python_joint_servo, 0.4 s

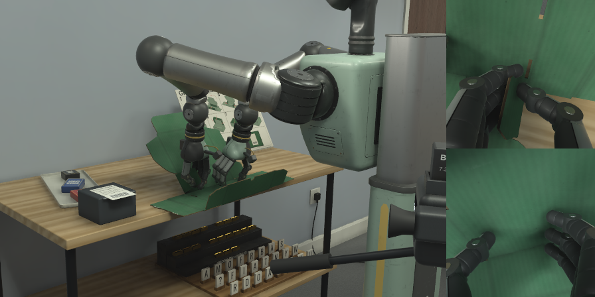R joints 101 12 -111 103 -68 -8 98, 513 -4 784, 24 4 -97, 13 99 7, 61, tips 0 -41 145, 23 39 146, 0 38 147, -23 38 147. L joints 108 34 -119 110 -62 2 84, 524 149 801, 13 -7 -99, -17 98 -9, 0, tips 0 3 141, 23 -6 146, 0 -10 148, -23 -8 147. Torso joints 612. Base. Camera -769 1263 1302, 70 -67 -22, -69 -72 1
right.servo_j([1.757, 0.209, -1.931, 1.805, -1.183, -0.134, 1.714])
right.gripper.move(0.061)
right.move_thumb(0.000, -0.041, 0.145)
right.move_index(0.023, 0.039, 0.146)
right.move_middle(0.000, 0.038, 0.147)
right.move_ring(-0.023, 0.038, 0.147)
left.servo_j([1.893, 0.590, -2.077, 1.913, -1.075, 0.043, 1.467])
left.gripper.move(0.000)
left.move_thumb(0.000, 0.003, 0.141)
left.move_index(0.023, -0.006, 0.146)
left.move_middle(0.000, -0.010, 0.148)
left.move_ring(-0.023, -0.008, 0.147)
torso.move(0.612)
base.move(0.000, 0.000, 0.000)

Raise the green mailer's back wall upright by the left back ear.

right.servo_j([1.732, 0.210, -1.956, 1.796, -1.163, -0.165, 1.698])
right.gripper.move(0.060)
right.move_thumb(0.000, -0.039, 0.146)
right.move_index(0.023, 0.020, 0.145)
right.move_middle(0.000, 0.038, 0.146)
left.servo_j([1.877, 0.524, -2.096, 1.677, -1.123, 0.326, 1.197])
left.move_thumb(0.000, -0.011, 0.134)
left.move_index(0.023, 0.003, 0.142)
left.move_middle(0.000, 0.006, 0.141)
left.move_ring(-0.023, 0.007, 0.140)
torso.move(0.610)
